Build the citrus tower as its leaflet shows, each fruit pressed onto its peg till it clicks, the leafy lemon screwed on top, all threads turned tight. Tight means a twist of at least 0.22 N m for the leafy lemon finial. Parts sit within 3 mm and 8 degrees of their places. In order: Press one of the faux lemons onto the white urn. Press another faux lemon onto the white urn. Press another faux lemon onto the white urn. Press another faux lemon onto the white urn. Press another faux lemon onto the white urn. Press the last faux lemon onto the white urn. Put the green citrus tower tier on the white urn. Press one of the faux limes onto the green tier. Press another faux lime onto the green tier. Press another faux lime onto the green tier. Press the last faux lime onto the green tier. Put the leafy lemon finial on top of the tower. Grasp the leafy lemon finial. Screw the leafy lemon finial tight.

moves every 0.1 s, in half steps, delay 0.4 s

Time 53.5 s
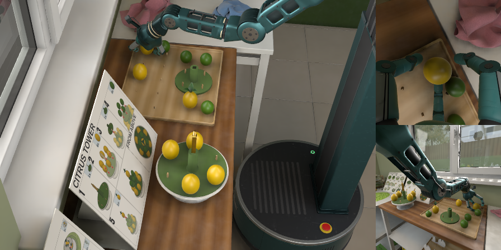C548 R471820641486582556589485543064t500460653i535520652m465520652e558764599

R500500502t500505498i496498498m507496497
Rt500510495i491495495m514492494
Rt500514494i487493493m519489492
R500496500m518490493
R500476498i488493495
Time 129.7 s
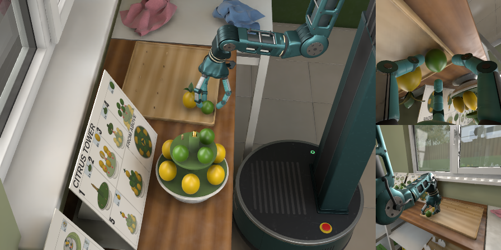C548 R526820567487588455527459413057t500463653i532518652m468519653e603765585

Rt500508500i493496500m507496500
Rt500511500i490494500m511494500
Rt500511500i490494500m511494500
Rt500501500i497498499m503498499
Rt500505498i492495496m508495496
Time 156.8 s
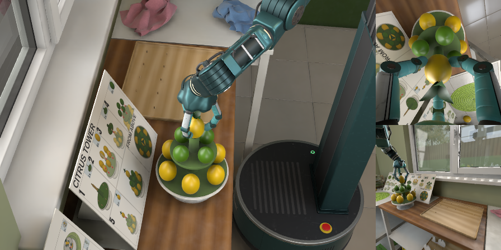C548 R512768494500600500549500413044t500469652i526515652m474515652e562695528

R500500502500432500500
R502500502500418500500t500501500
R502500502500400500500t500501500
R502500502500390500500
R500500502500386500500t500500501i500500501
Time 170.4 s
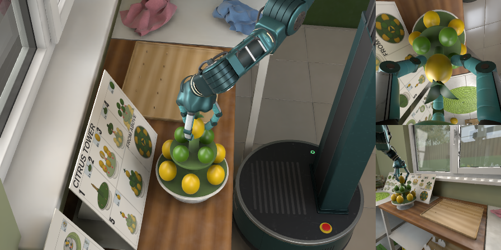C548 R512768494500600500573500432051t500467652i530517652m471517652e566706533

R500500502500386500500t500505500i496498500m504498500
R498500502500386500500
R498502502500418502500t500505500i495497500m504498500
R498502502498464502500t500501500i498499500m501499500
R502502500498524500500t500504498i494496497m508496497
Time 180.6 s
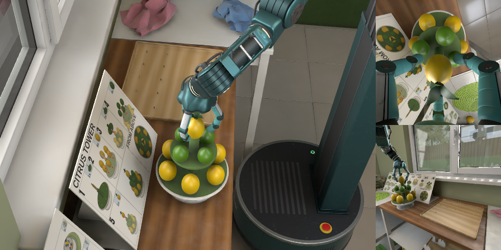C548 R512769494500600500548500412065t500460652i535520653m464521652e561694527

R500482502500462500500
R502482500500462500500
R500480500500464500500
R500474500500464500500
R500468502500462500500
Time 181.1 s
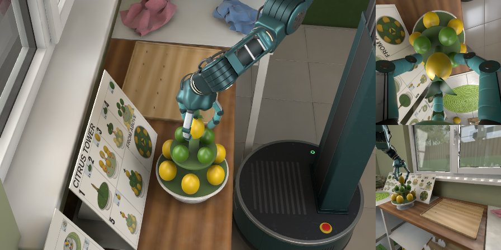C548 R512765494500600500569500428065t500459652i535520653m464521652e566704532

R500464502500462500500
R500462500500462500500
R500462500500462500500
R497464506500470500500t500497500i503501500m498501500
R491466517500488500500
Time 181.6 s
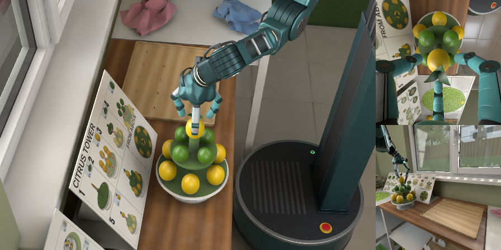C548 R512758494500600500589500455065t500459652i536520653m464521652e569711536

R485470534500506500500t500495500i504502500m496502500
R475476557498518498500i503502500
R471484572500524498500t500496500i504502500m496502500
R468494580500526498500t500496500i504502500m496502500
R470504580500526500500t500496500i504502500m496502500
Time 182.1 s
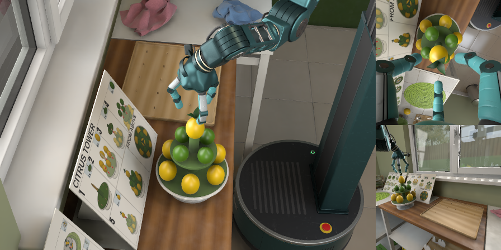C548 R510749497500600500596500471071t500456652i538522652m462522652e568713539

R474516579500524500500t500495501i504502500m496502500
R481522574502522502500i503502500m496502500
R486522563502520502500t500497500i503502500
R491516545502514500500m498501500
R496508524500508500500t500499500
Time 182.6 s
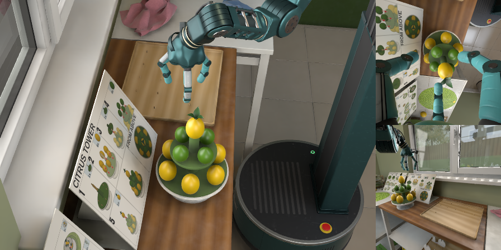C548 R503747515501600499588499453081t500451652i543525652m458524652e564716547

hold
hold
hold
hold
hold
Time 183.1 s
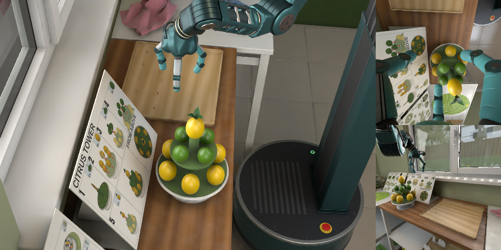C548 R500752527500600500582500442089t500447652i546526652m455526652e564719553

hold
hold
hold
hold
hold
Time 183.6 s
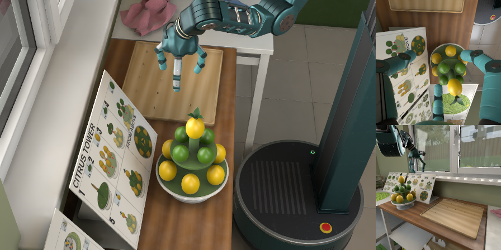C548 R500751527500600500582500442089t500447653i546526652m455526652e564719552

hold
hold
hold
hold
hold
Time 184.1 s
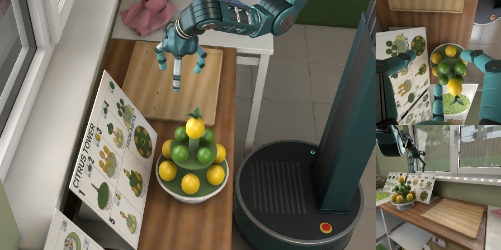C548 R500751527500600500582500442089t500447653i546526652m455526652e564719552

done
